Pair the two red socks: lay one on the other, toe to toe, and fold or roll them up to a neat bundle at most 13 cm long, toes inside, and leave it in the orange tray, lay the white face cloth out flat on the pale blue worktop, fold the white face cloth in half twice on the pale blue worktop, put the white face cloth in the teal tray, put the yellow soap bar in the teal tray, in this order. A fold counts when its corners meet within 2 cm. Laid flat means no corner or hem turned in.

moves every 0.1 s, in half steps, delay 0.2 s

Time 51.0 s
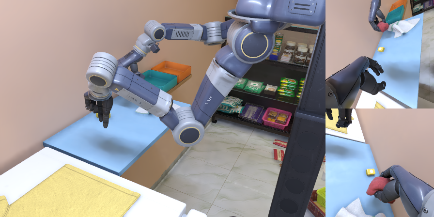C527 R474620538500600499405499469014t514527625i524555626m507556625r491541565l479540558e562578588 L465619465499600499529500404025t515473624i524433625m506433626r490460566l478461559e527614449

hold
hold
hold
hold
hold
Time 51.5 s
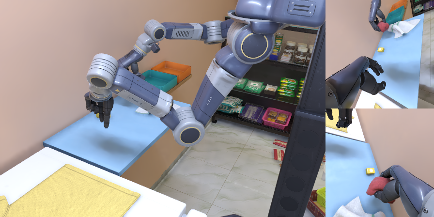C527 R474620538500600500405500469014t514527625i524555626m507556625r491541565l479540558e563578591 L465619464500600500529500404025t515473624i524433625m506433626r490460566l478461559e528614452

hold
hold
hold
hold
R523498542500510500500
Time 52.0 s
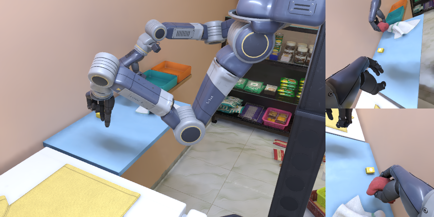C527 R474620539500600500405500469014t514527625i524555626m507556625r491541565l479540558e563578592 L466619465500600500529500404025t515473624i524433625m506433626r490460566l478461559e528614452

R543496583500520500500
R551494598500522500500e568512545
R552494595500522500500e568508540
R549496594500524500500e567508534
R548498592500524500500e565508528
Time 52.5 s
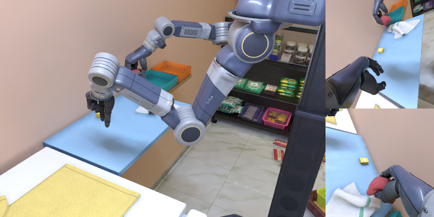C527 R482619555500600500402500482014t514527625i524555626m507556625r491541565l479540558e573580599 L466619465500600500529500404025t515473624i524433625m506433626r490460566l478461559e528614452

R548496592502522499500e565506524
R548496592501522497500e562506518
R549496594499522498500e561504515
R549496594500522500500e560502513
R548496592502522499500e555502509
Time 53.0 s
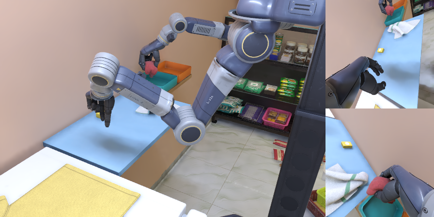C527 R495619582500600500400500504014t514527625i524555626m507556625r491541565l479540558e592583606 L466619465500600500529500404025t515473624i524433625m506433626r490460566l478461559e528614452

R548496592502524499500e551500506
R548496592500524500500e549498505
R546496593500522500500e545498503
R545500594500520500500e537498500
R542506593502520499500e532498501
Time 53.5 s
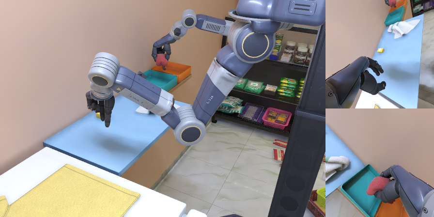C527 R508618608500600500403500526014t514527625i524555625m507556625r491541565l479540558e609583609 L466619465500600500529500404025t515473624i524433625m506433626r490460566l478461559e528614452

R538514595502518499500e525498500
R536518594500516500500e518498499
R531524590500514500500e511500499
R528532580502514499500e505504497
R519548551e501514493
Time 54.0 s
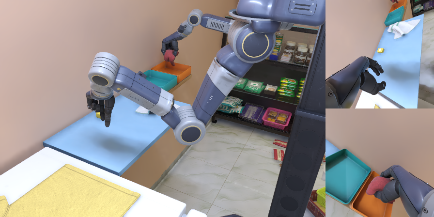C527 R518622635500600500409500542014t514527625i524555625m507556625r491541565l479540558e617583609 L466619465499600500529500404025t515473624i524433625m506433626r490460566l478461559e528614452

R510562522e497524486
R503562505e496526484
R502556499e495522487
R501552497e496518489
R501544497
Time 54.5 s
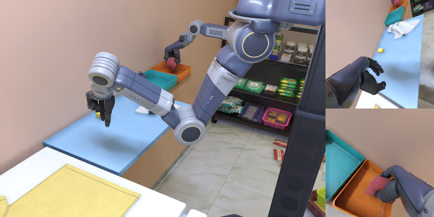C527 R521637645500600500411500546014t514527625i523555625m507556625r491541565l479540558e618587607 L466619465499600500529500404025t515473624i524433625m506433626r490460566l478461559e528614452

R501524497
hold
R504500498
hold
hold
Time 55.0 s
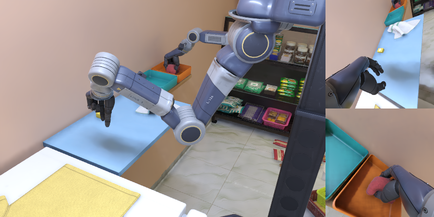C527 R521644645500600500411500546014t514527625i523555625m507556625r491541565l479540558e617591604 L466619465500600500529500404025t515473624i524433625m506433626r490460566l478461559e528614452

hold
Rt501499500i501504501m500504501
Rt500489501i501518502m500518502r500500501l500500501
Rt501481500i500525501m500527501
Rt500481499i500527499m499523499
R501498497i499523497m499522497
Ri499511498m499514497
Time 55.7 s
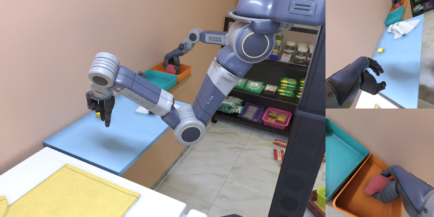C527 R521644645500600500411500546037t515519625i524569627m507571627r491541565l479540559e617591604 L466619465500600500529500404025t515473624i524433625m506433626r490460566l478461559e528614452

Rt500498500i500503499m500505499
Rm500498501
R502498499
Ri500499501m500497501
hold
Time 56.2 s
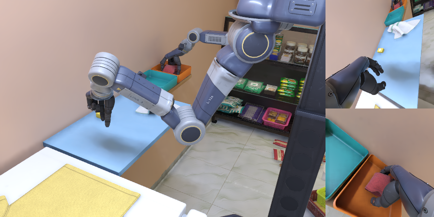C527 R521644645500600500411500546069t515506624i524589625m506590624r491541566l479540559e617591604 L466619465500600500529500404025t515473624i524433625m506433626r490460566l478461559e528614452

hold
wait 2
R502496499
hold
hold
R501498497
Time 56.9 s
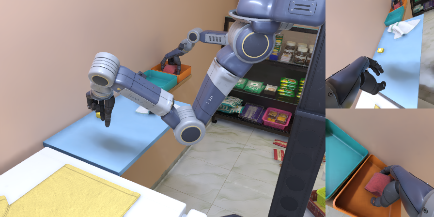C527 R521644645500600500411500546067t515506624i524588626m506587625r491541566l479540559e617591604 L466619465500600500529500404025t515473624i524433625m506433626r490460566l478461559e528614452

hold
R501496497
R501486497
R502470499
R502452499
R502436499
R502428499e503468519
R501430497e502466520
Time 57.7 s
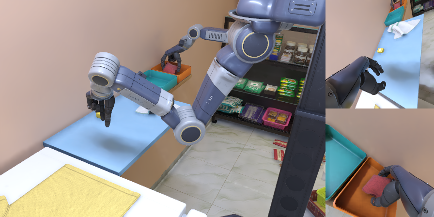C527 R521638645500600500411500546067t515506624i524588626m506587625r491541566l479540559e618589606 L466619465500600500529500404025t515473624i524433625m506433626r490460566l478461559e528614452

R501454497
R502482499
hold
hold
R501486456499500503500t500503500i500499500m500497500 L516502537t500503500i500498500m500498499
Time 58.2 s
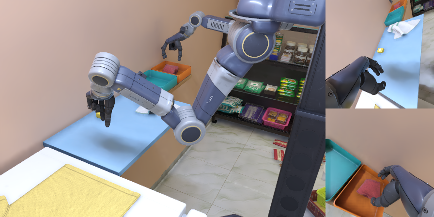C527 R521624645500600500411500547067t515506624i524588626m506587625r491541566l479540559e618583609 L466619465500600500529500404025t515473624i524433625m506433626r490460566l478461559e528614452

R501474415t500511500i500491500m500489500 L528506576
R504478400t500512500i500490500m500488500e518512490 L533504585
R505488397501500502500t500511500i500490500m500488500 L530502579503498501500m500499500
R503494396t500509500i500490500m500495500 L528500576
R500498395500498500500t500502500i500494500m500495500 L526500572
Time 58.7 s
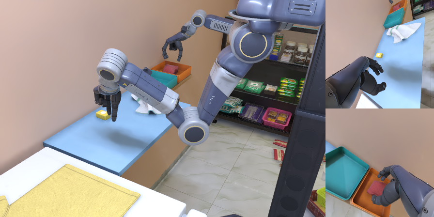C527 R521621630499600500411499547051t515514624i524581626m506579625r491541566l479540559e622585607 L470620478500600500529500404029t515475624i524431625m506431625r490460566l478461559e533616456

R501498397t500502500i500495500e492518489 L526500572
R502500396500498500500m500499500e488516491 L528500571503498501500
R503500396501498502500t501506499i500495499m500497499r500500499l500500499e483520489 L528498571
R503498396t500501500i500498500m500499500r499500500l500499500e474522487 L526498572
R503498396t500505499i500497499m500497499e466520487 L527500574
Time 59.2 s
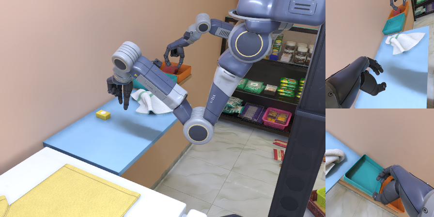C527 R522620602498600501411498546036t515521624i524571626m506571625r491541566l479540559e622591603 L477620500499600501530501405029t515475624i524431625m506431625r490460566l478461559e539618459

R502500396500498500500t500499500i500502500m500501500l500500501e459520488 L526500572
R502502396501498502500r500500501e454520486 L526500572503498501500
R502504399 L526504572
R502522408 L526522568
R502544417 L525544566503500501500
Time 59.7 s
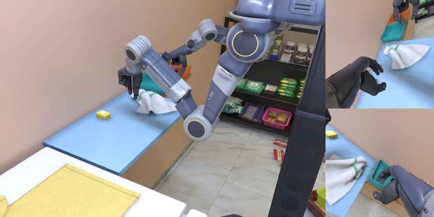C527 R523620574496600502411496545031t515524624i524570625m506570625r490541566l479539560e612597599 L483620521499600502531502405029t515476624i524431625m506431625r490460566l478461559e540617464

R503562426501498502500e485528469 L525562562
R503568435e495522473 L524566556
R501544461 L514544534
hold
R502500499 L501502497
